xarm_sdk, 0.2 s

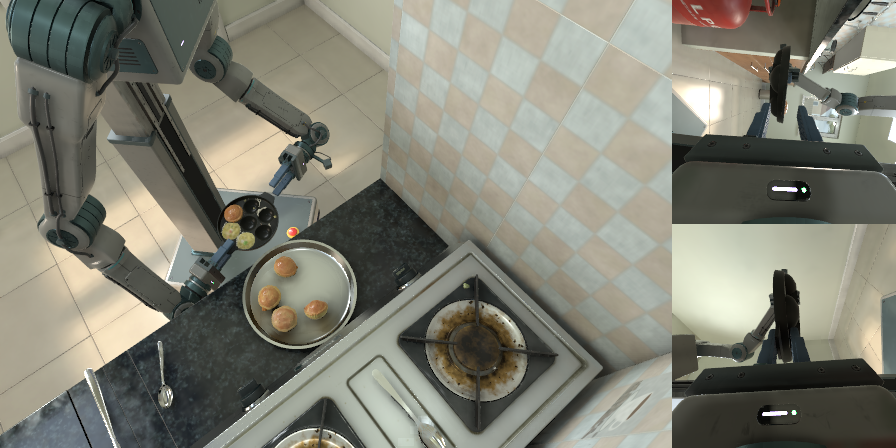R 117 -222 674, 44 89 8, 1 8 -100, 18. L 207 -30 688, -42 -90 -7, -3 -7 100, 38. Camera 517 -694 1728, -10 47 -87, 99 13 -4
right.set_servo_cartesian([116.9, -222.2, 673.8, -85.6, 1.6, -26.2])
right.set_gripper_position(139)
left.set_servo_cartesian([206.7, -30.0, 688.3, 94.2, 0.0, -24.9])
left.set_gripper_position(296)

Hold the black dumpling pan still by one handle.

right.set_servo_cartesian([116.7, -222.1, 676.4, -83.4, 1.9, -26.1])
right.set_gripper_position(0)
left.set_servo_cartesian([193.4, -59.4, 683.1, 92.8, 0.1, -24.8])
